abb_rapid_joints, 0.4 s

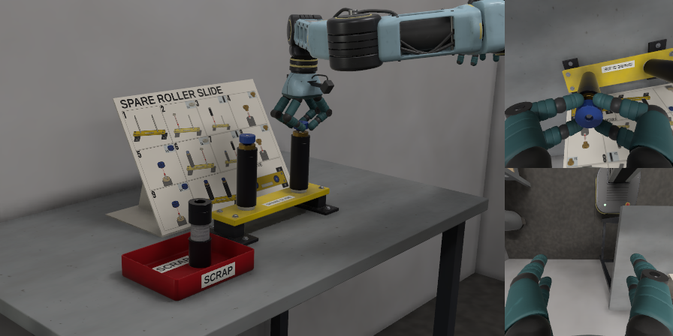R joints -7 120 16 125 -61 79 129, 368 -300 316, 0 0 -100, 0 100 0, 112, tips 19 -66 131, 19 66 131, -19 66 131, -19 -66 131. L joints 79 54 -82 96 -97 89 118, 503 260 184, 1 0 -100, 22 97 0, 9, tips 19 12 109, 19 -13 109, -19 -13 110, -19 14 109. Torso joints 814. Base. Camera -435 1472 523, 64 -72 -27, -74 -67 2
T_ROB_R: MoveAbsJ [-7.1,119.8,16.3,125.5,-61.2,79.2,128.9], vmax, fine, tool0;
T_ROB_R: g_MoveTo 111.7;
T_ROB_R: Set_thumb [18.6,-65.8,131.2];
T_ROB_R: Set_index [18.6,65.7,131.2];
T_ROB_R: Set_middle [-18.6,65.7,131.2];
T_ROB_R: Set_ring [-18.6,-65.7,131.2];
T_ROB_L: MoveAbsJ [78.5,53.7,-81.6,95.5,-97.1,89.5,118.5], vmax, fine, tool0;
T_ROB_L: g_MoveTo 9.3;
T_ROB_L: Set_thumb [18.7,12.0,109.2];
T_ROB_L: Set_index [18.6,-13.5,108.6];
T_ROB_L: Set_middle [-18.6,-13.5,109.6];
T_ROB_L: Set_ring [-18.6,13.9,108.7];
Set_torso [814.0];
Set_base [0.0,0.0,0.0];

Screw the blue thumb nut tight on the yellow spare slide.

T_ROB_R: MoveAbsJ [-7.0,119.7,16.2,125.6,-61.2,79.2,129.0], vmax, fine, tool0;
T_ROB_L: MoveAbsJ [78.6,53.7,-81.6,95.6,-97.0,89.5,115.2], vmax, fine, tool0;
T_ROB_L: g_MoveTo 0.0;
T_ROB_L: Set_thumb [18.7,6.4,104.8];
T_ROB_L: Set_index [18.6,-5.2,103.1];
T_ROB_L: Set_middle [-18.6,-3.7,102.7];
T_ROB_L: Set_ring [-18.6,5.2,103.1];
Set_base [0.1,0.1,0.0];
